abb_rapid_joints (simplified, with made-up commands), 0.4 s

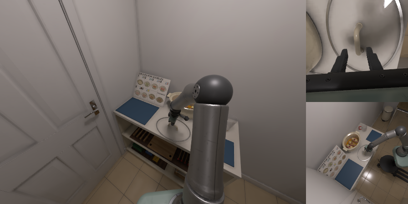R joints 14 29 11 114 -26 25 -37, 556 -74 100, 24 -12 -96, -77 58 -26, 40. Torso joints 565. Base. Head -5 38. Camera 18 142 739, 78 -7 -62, -9 -100 0
MoveAbsJ [14.5,29.4,10.5,113.8,-25.8,24.8,-37.1], v10, fine, tool0;
g_MoveTo 39.9;
Set_torso [564.9];
Set_base [0.0,0.0,0.0];
Set_head [-5.0,38.1];

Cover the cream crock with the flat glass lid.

MoveAbsJ [13.1,33.2,8.5,113.0,-27.4,21.7,-35.5], v80, fine, tool0;
Set_head [-4.9,37.9];
